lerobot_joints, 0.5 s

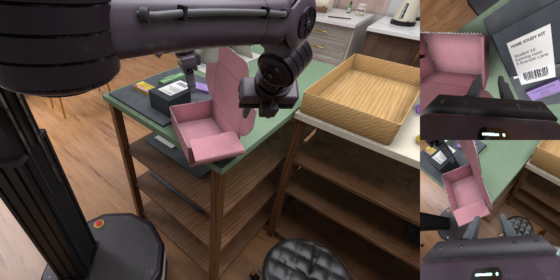R joints 91 42 -98 83 -58 27 50, 565 -104 218, 1 57 -82, 100 -4 -2, 45. L joints 69 66 -86 121 -71 -18 153, 409 225 121, 16 -10 -98, -21 97 -14, 36. Torso joints 851. Base. Camera 417 -625 544, 6 79 -61, 100 -6 1
{"right_j1.pos": 91.2, "right_j2.pos": 42.2, "right_j3.pos": -97.8, "right_j4.pos": 83.2, "right_j5.pos": -57.9, "right_j6.pos": 26.6, "right_j7.pos": 49.9, "right_grip.pos": 41, "left_j1.pos": 69.4, "left_j2.pos": 65.9, "left_j3.pos": -85.5, "left_j4.pos": 120.9, "left_j5.pos": -70.7, "left_j6.pos": -18.4, "left_j7.pos": 153.2, "left_grip.pos": 33, "t1.pos": 850.6, "forward.pos": 0.0, "left.pos": 0.0, "turn_left.pos": 0.0}

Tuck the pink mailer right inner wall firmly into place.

{"right_j1.pos": 91.2, "right_j2.pos": 42.3, "right_j3.pos": -97.8, "right_j4.pos": 83.3, "right_j5.pos": -57.9, "right_j6.pos": 26.5, "right_j7.pos": 49.9, "right_grip.pos": 41, "left_j1.pos": 68.6, "left_j2.pos": 62.8, "left_j3.pos": -85.6, "left_j4.pos": 121.1, "left_j5.pos": -70.7, "left_j6.pos": -20.7, "left_j7.pos": 159.3, "left_grip.pos": 33, "t1.pos": 850.6, "forward.pos": 0.0, "left.pos": 0.0, "turn_left.pos": 0.0}
